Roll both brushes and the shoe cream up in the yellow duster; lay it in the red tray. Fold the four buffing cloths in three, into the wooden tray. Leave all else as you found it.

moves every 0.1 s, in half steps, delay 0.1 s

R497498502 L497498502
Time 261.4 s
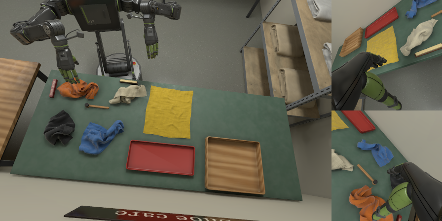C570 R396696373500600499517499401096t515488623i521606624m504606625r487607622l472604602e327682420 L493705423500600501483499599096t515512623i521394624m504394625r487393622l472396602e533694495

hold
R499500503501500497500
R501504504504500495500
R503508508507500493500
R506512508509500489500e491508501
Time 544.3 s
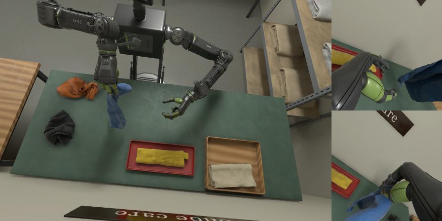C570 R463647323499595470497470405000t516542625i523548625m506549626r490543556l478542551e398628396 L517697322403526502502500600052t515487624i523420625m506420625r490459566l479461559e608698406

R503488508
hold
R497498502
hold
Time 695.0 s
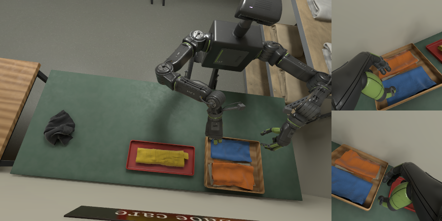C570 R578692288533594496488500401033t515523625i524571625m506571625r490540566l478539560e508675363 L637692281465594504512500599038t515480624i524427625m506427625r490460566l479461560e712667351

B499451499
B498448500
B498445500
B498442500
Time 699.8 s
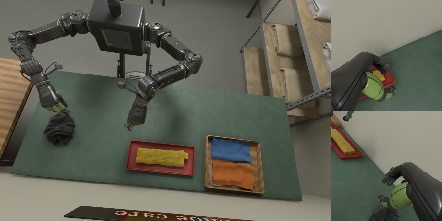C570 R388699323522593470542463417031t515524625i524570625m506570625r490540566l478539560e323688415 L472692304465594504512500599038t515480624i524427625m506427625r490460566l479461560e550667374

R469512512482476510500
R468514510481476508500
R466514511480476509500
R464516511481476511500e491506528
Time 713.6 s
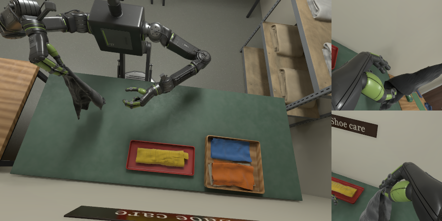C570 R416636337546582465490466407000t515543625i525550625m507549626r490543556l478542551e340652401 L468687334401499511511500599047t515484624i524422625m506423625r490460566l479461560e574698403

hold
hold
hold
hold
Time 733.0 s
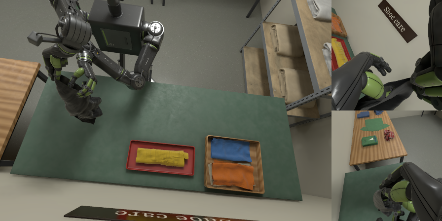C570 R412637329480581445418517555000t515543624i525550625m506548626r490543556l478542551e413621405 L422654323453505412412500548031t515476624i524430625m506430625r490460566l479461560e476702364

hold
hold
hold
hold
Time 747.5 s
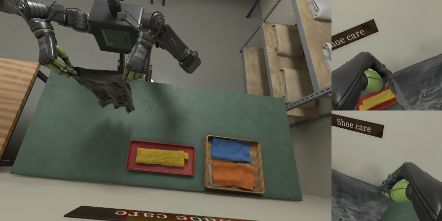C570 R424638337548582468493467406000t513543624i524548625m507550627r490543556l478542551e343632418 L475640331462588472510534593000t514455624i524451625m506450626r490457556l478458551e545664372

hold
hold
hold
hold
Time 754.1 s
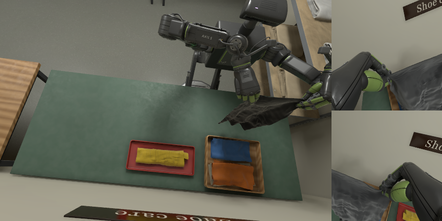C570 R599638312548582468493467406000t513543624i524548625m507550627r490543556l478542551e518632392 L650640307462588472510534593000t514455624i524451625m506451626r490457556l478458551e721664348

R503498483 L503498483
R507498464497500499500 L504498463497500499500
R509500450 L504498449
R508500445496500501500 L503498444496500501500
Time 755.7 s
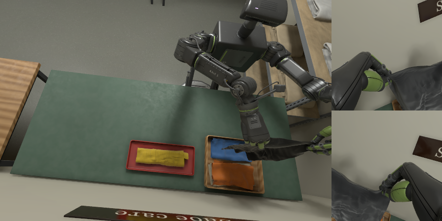C570 R599641267547580462494460408000t513543624i524548625m507550627r490543556l478542551e537639366 L649642261461586466511540591000t514455624i524451625m506450626r490457556l478458551e705666339

R495514450493500500500 L491512448493498500500
R496518452493500500500 L492518450493500500500
R496522452493500500500 L493520454494500502500
R495524455493500500500 L494524456494500502500e481510494
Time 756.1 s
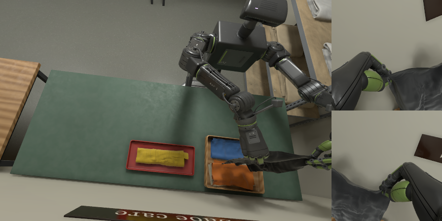C570 R598645255547578459494456410000t513543624i524548625m507550627r490543556l478542551e543645360 L647646249460584463510544589000t514455624i524451625m506450626r490457556l478458551e700667337

R496528459493500500500 L495528457493500500500e484510494
R495532462493502500500 L494530460493498500500
R497530471 L493530469494500502500
R497528478496500501500 L496528476496500501500
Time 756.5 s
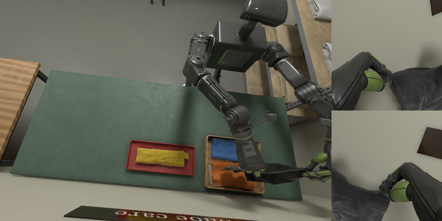C570 R598652245547576455493453412000t513543624i524548625m507550627r490543556l478542551e547651355 L646654239460582459510548587000t514455624i524451625m506450626r490457556l478458551e696670336

R499524484 L497522485
R499516491496500501500 L496516491497500499500
R499508498 L498506497
hold
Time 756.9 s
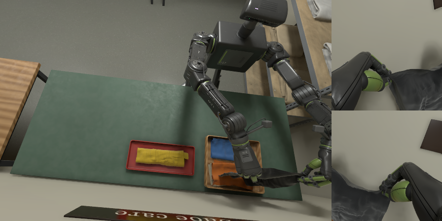C570 R598656242547575454494451413000t513543624i524548625m507550627r490543556l478542551e548655353 L646658236460581458510550586000t514455624i524451625m506451626r490457556l478458551e695672335

R499498506
hold
hold
hold
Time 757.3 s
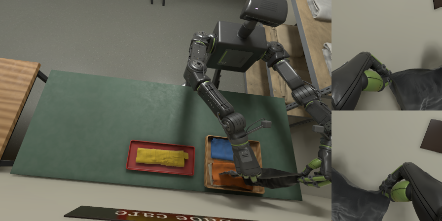C570 R597656242547575454493451413000t513543624i524548625m507550627r490543556l478542551e548655353 L646658236460581458510550586000t514455624i524451625m506451626r490457556l478458551e695672335

hold
hold
hold
hold
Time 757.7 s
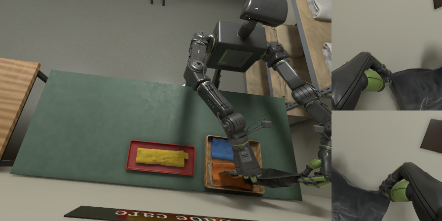C570 R597656242547575454493451413000t513543624i524548625m507550627r490543556l478542551e548655353 L646658236460581458510550586000t514455624i524451625m506451626r490457556l478458551e695672335

hold
hold
hold
hold
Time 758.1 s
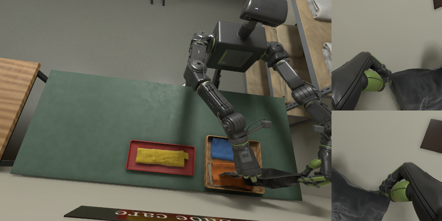C570 R598656242547575454493451413000t513543624i524548625m507550627r490543556l478542551e548655353 L646658236460581458510550586000t514455624i524451625m506451626r490457556l478458551e695672335

hold
R499500506 L499500506
R494508509503502501500e497496502 L500510507502500499500
R487518514506504498500e487494506 L500522510504500499500
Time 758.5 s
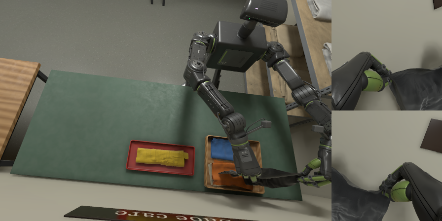C570 R597658242546576454493452413000t513543624i524548625m507550627r490543556l478542551e548654354 L646659237460582458510549586000t514455624i524451625m506450626r490457556l478458551e696673335

R488522521509504499500 L501528519509500499500
R493524529512504499500 L502526528513500498500
R498516536512504499500 L504518534513500498500
R502508542512502499500 L505510538513500498500
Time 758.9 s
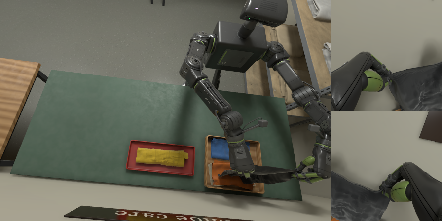C570 R596663248546579459490459409000t513543624i524548625m507550627r490543556l478542551e542651357 L646665242461585465510542590000t514455624i524451625m506450626r490457556l478458551e700676336

R504506544513500498500 L505504543513500498500
R504504544513500498500 L504504544513500498500
R502502542513500498500 L505504543513500498500
R504502541514500500500 L504502541515502497500
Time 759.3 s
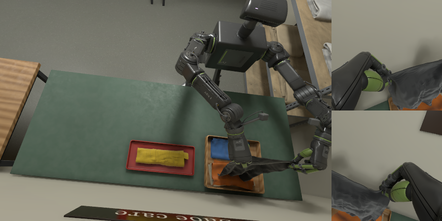C570 R596664257547582467489468406000t513543624i524548625m507550627r490543556l478542551e537649360 L647666251462589474510532594000t515455624i524451625m506451626r490457556l478458551e704677337

R505502543514498500500 L504502541515502497500t506463478
R505502543513500498500e490486514 L504500544513500498500e516492506
R504500544510500498500e489484515 L504500544512500499500
R504500544510500498500 L505500543509500499500
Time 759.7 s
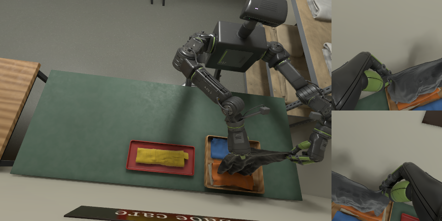C570 R598665266548584475489477403000t513543624i524548625m507550627r490543556l478542551e534645364 L648667260463591483511523597000t515455624i524451625m506451626r490457556l478458551e708676338

R503500539509500499500 L504502541509500499500
R503500537507500500500 L503502537509500499500
R503500532507500500500 L503500529507502500500
R502500523 L503498522504502499500i492521489
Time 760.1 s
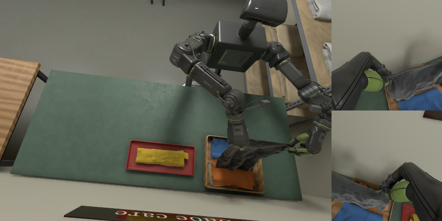C570 R598666274548585480488483402000t513543624i524548625m507550627r490543556l478542551e531644367 L649668268463592488511517598000t515455624i524451625m506451626r490457556l478458551e711677340

R502500513504498499500 L502498513
L499498506502500499500
hold
hold
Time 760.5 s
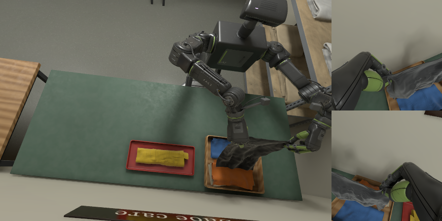C570 R599666276548586482489485402000t513543624i524548625m507550627r490543556l478542551e530644367 L649668269464593489511516598000t515455624i525451625m506451626r490457556l478458551e711676340

hold
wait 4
R500494507 L500496507
R501492512 L502492513
R500490514 L501490516
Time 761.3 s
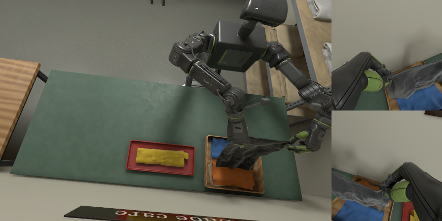C570 R599666276548586482489485402000t513543624i524548625m507550627r490543556l478542551e530643368 L649668270464593489511516598000t515455624i525451625m506451626r490457556l478458551e712676340

R500492514 L500492514
R500494510
hold
L499498503
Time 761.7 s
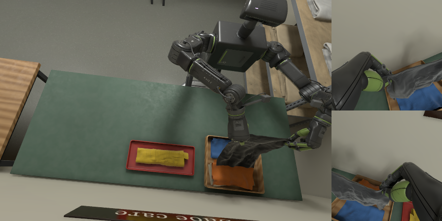C570 R599665278548586482489485402000t513543624i524548625m507550627r490543556l478542551e530643369 L650667272464593489511516598000t515455624i525451625m506451626r490457556l478458551e712676340

hold
hold
hold
hold
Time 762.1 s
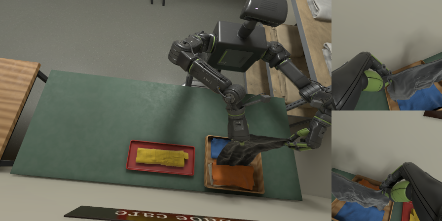C570 R599665278548586482489485402000t513543624i524548625m507550627r490543556l478542551e530643369 L650667272464593489511516598000t515455624i525451625m506451626r490457556l478458551e712676340

hold
hold
hold
R500500507 L500498507
R500500514 L499500513
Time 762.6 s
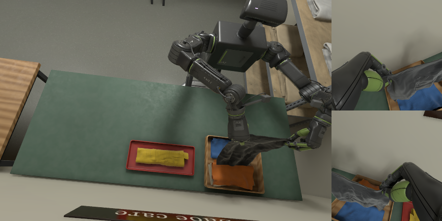C570 R599665278548586482489485402000t513543624i524548625m507550627r490543556l478542551e529643369 L650667272464593489511516598000t515455624i525451625m506451626r490457556l478458551e712676340

R500500517 L501500516
R501500516 L501500516
R502500513 L500500514
R501500512 L501500512
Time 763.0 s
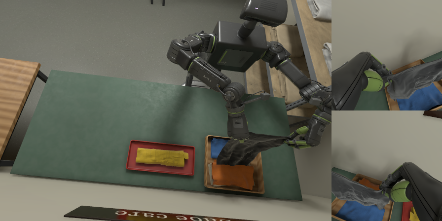C570 R599665281548586482489485402000t513543624i524548625m507550627r490543556l478542551e528642370 L650667275464593489511516598000t515455624i525451625m506451626r490457556l478458551e714677341

L501498509
R499498506
hold
hold
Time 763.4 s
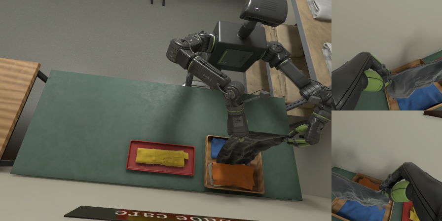C570 R599666282548586482489485402000t513543624i524548625m507550627r490543556l478542551e527642371 L650668276464593489511516598000t515455624i525451625m506451626r490457556l478458551e715677341

hold
hold
hold
hold
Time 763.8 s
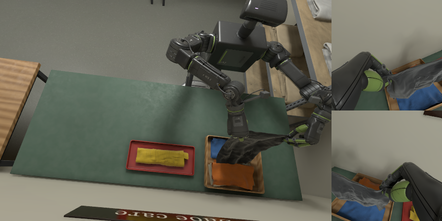C570 R599665282548586482489485402000t513543624i524548625m507550627r490543556l478542551e527642371 L650668276464593489511516598000t515455624i525451625m506451626r490457556l478458551e715677341

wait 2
R500494510e502490506 L500494510
R503496518e498490508 L501496519
R502510520 L502512520
R501532519 L501532516503500501500
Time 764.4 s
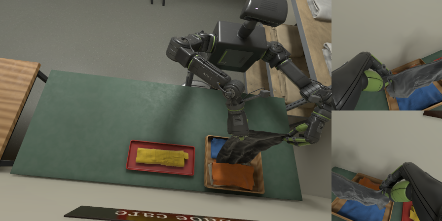C570 R600666284548586482489485402000t513543624i524548625m507550627r490543556l478542551e526641372 L650668278464593489511516598000t515455624i525451625m506451626r490457556l478458551e716678342

R500544514503500501500 L499542513
R501546512 L499546513
R502544513502500499500 L502544513502500499500
R500542517e492506503 L501540516
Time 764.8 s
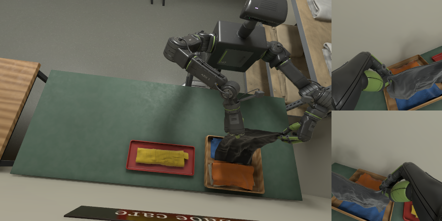C570 R600675287548586483489486402000t513543624i524548625m507550627r490543556l478542551e524644373 L650677281464593491511514598000t515455624i525451625m506451626r490457556l478458551e720685344

R499542520 L501540519
R501540519 L501542519
R502542513 L502542513
R500544507 L499544506e516518513
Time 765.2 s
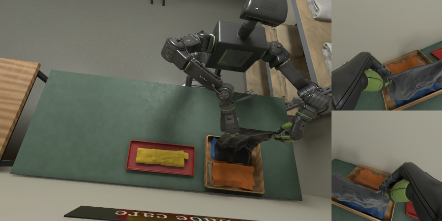C570 R601685290549586483489486402000t513543624i524548625m507550627r490543556l478542551e522646373 L651687284464593491511514598000t515455624i525451625m506451626r490457556l478458551e724691347

R498542494 L497540492e507514507
R496536481 L496534481
R495532472 L495530472
R494528467 L493528466
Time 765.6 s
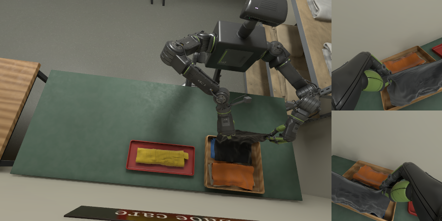C570 R600694288549586483489487401000t513543624i524548625m507550627r490543556l478542551e522650370 L650696281464593491512514598000t515455624i525451625m506451626r490457556l478458551e724694348

R495522465 L494522463
R494520463e518512477 L495520462
R494520463 L494518463
R495520462 L494520463
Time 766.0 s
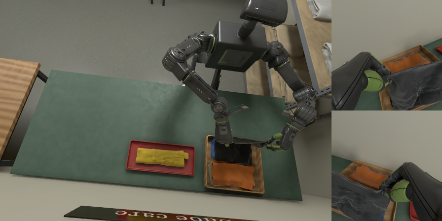C570 R599700279549586483489487401000t513543624i524548625m507550627r490543556l478542551e526653365 L649702272464593491512514598000t515455624i525451625m506451626r490457556l478458551e720696345

R495522462 L494522463
R495522465 L495522462
R493522466 L494522463
R496522466498500501500 L493522466498498501500
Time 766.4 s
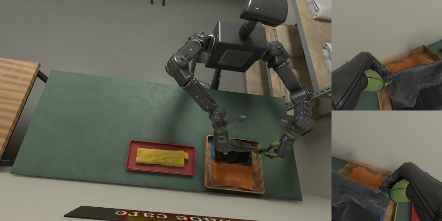C570 R598705270549586483489487401000t513543624i524548625m507550627r490543556l478542551e529658360 L648707263464593492512513598000t515455624i525451625m506451626r490457556l478458551e715698343

R495524465 L495522465
R495524465497502499500 L495522465497500499500
R495522465497502499500e525522480 L494522463
R495522465 L494522463498500501500
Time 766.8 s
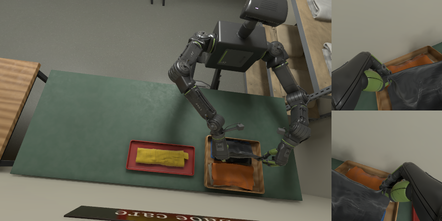C570 R597711261549586482489486402000t513543624i524548625m507550627r490543556l478542551e534664356 L647713255464593491512515598000t515455624i525451625m506451626r490457556l478458551e710699341

R495522465498500501500 L495520465
R496524466497500499500 L495522465496500501500
R496528469497500499500 L494526467
R495532475496500501500 L495530475497498499500
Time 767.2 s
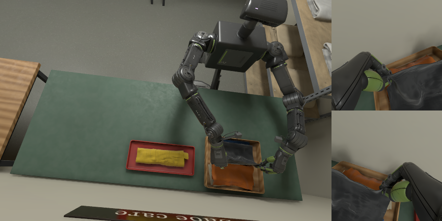C570 R596717252548585481489485402000t513543624i524548625m507550627r490543556l478542551e539671352 L646719246463592489512516598000t515455624i525451625m506451626r490457556l478458551e704700338

R500532493494500502500 L497532492496498501500
R499532513491502501500 L502534513491500501500
R502526530488502501500 L504528531488500501500
R504520544491500501500e477484513 L505520543490498502500e541528525
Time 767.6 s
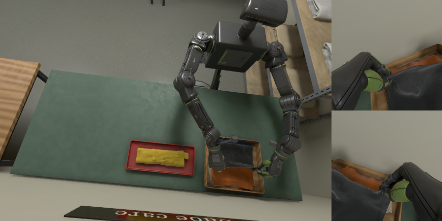C570 R596725251547585477488480403000t513543624i524548625m507550627r490543556l478542551e538673352 L646727245463592485511521597000t515455624i525451625m506451626r490457556l478458551e707706341

R505518550494500502500e470502513 L505516545491500501500e541520525
R505520550493500500500e463522516 L505516545493500500500
R505520545493500500500e463536516 L503518547494500502500
R504518544491500501500e464540518 L505518545494500502500
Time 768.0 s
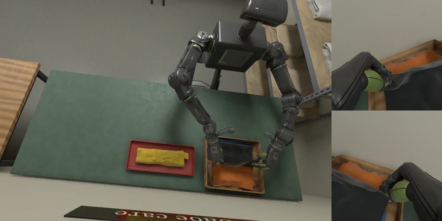C570 R597729261547584472489474404000t513543624i524548625m507550627r490543556l478542551e529676356 L647731255462590478510527596000t515455624i525451625m506451626r490457556l478458551e716711348

R505518545491500501500e466542518 L506518544491500501500
R507520546491498501500 L505520545490500500500
R506520544488498501500 L505518545490500500500
R505518545488500501500 L505518545490500502500
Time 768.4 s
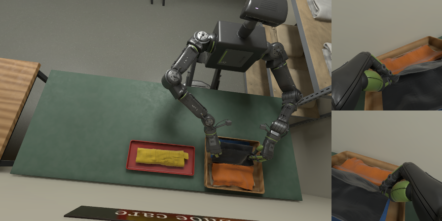C570 R598733271546582466490467406000t513543624i524548625m507550627r490543556l478542551e522686360 L648735264462588472510534593000t515455624i525451625m506451626r490457556l478458551e723716355

R504516544491500501500 L504518544490500502500
R506514540491500501500 L503514539491500501500
R504512531493500500500 L504510531494500502500
R502510523494500499500 L502508523496502501500
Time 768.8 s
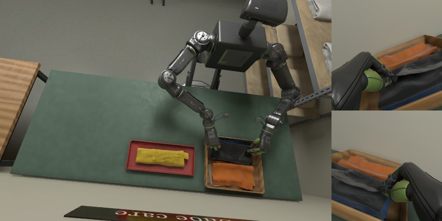C570 R599737279545579460489460409000t513543624i524548625m507550627r490543556l478542551e518694364 L649739273461585466510541591000t515455624i525451625m506451626r490457556l478458551e727721362

R499504513 L501504512
R501500504498498501500 L499500506
hold
R499498503500500500500
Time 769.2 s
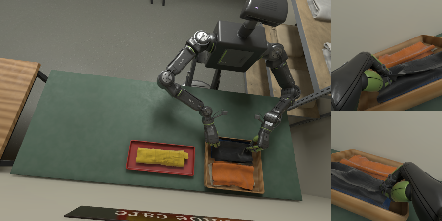C570 R599738281546579458490458410000t513543624i524548625m507550627r490543556l478542551e518695365 L649740275460585465510542590000t515455624i525452625m506451626r490457556l478458551e728722363

hold
R499496503i494483491m497478485r499500500 L501496502t506464478i492519490
R498494501t505527486i496491495m498487490r499499502l500499501e501490497 L501494502t504475486i495511494m499511492r500501502l500501501
R497492502t503503497i500507500m500504497r500498507l501499503 L504492502t501500498i500492501m500494498r500501504l501501503
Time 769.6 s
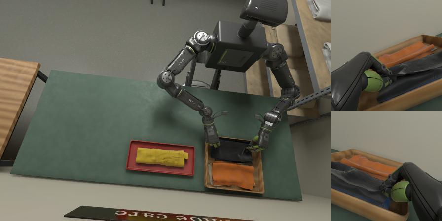C570 R599738281546579458490458410000t513543624i524548625m506550627r490543556l478542551e518694365 L649740275461585465510542590000t515455624i525452625m506451626r490457556l478458551e728721363

R496490505t502484500i501517501m500516499r500498506l501498507 L504490502t501519501i500483501m501483500r500503507l501502507
R493488505t502480501i500517501m500517499r500499508l500499505 L504488502t502523502i501481500m502483501r500502508l501502506
R495488503t501479501i500516499m499515499l500499503 L505490504t501524502i499484499m502482501
R495490503t500491501i500506500m500506500r500500502l500500502 L505490504t500509500i500493499m501493500r500500502l500501502
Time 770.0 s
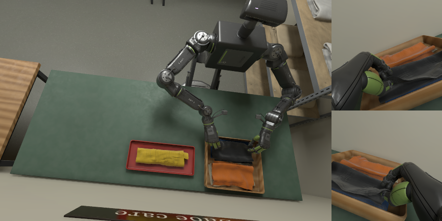C570 R598736282546579458490458410021t515530624i524565626m507566625r490540564l478540557e517693365 L650738275460585465510542590022t515472625i524434626m506435625r490460564l479460558e729720363

R495490503t500498500m500500501r500500501 L504490502t500501500i500499500r500500501l500500502
R495490503t500502500l500500502 L504490502m500502500r500500501
R495490503t500502500i500499500m500498500 L503490505t500498500
R495490503 L503488505
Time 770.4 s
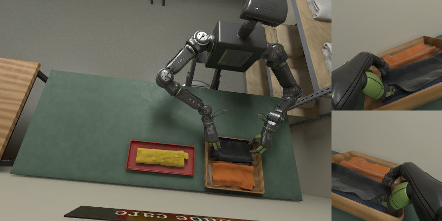C570 R598734282546579458490458410028t515525624i524568626m506568626r490540566l478539559e516692366 L651737275461585465510542590031t515476625i524431625m507431625r490460566l479461560e730719364

R495484506l501500501 L505482504
R496476508 L506476505
R495466511502500499500 L505468511502500499500
R495458513504500499500 L505460514504500499500
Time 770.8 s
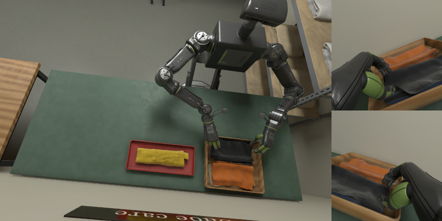C570 R597731283546579459490458410027t515526624i524568626m506568625r490540566l479539560e514689367 L653733276461585465510542590030t515476624i524431625m507431625r490460566l479461560e732717363

R495450518509502503500e497446502 L505450518507500500500e505488497
R498444521512504506500e502432499 L508446522512500499500e509462489
R502436523515502507500e504426502 L507438524515500497500
R500430524519502506500 L510430525518500497500
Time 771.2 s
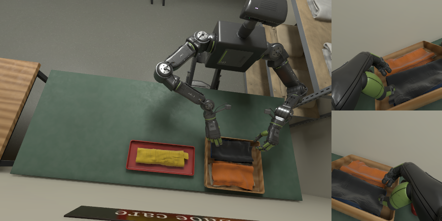C570 R596720287543583464489465407027t515526624i524568626m506568625r490540566l479539560e514675368 L654722280461587471510535593030t515476624i524431625m507431625r490460566l479461560e734709361

R499426523522502507500 L506428523520500498500
R498426521523502506500 L505428518522500497500
R497426514523502506500 L505428514522502497500
R498430508525502507500e526440502 L504430509522502497500
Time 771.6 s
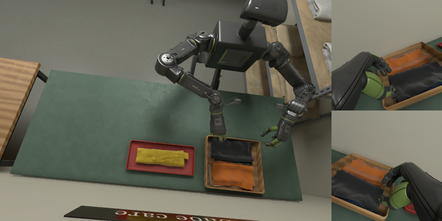C570 R595704292538590477489480403027t515526624i524568626m506567625r490540566l479539560e516660369 L656707285463592485511520597030t515476624i524431625m507431625r490460566l479461560e732700355

R502442506526502506500e531450496 L501442504522500497500
R502454503523502506500e529466492 L499454503522500497500
R501466502517500503500e520484491 L498468501517500496500
R501478502512500499500e513492494 L498478501510500498500
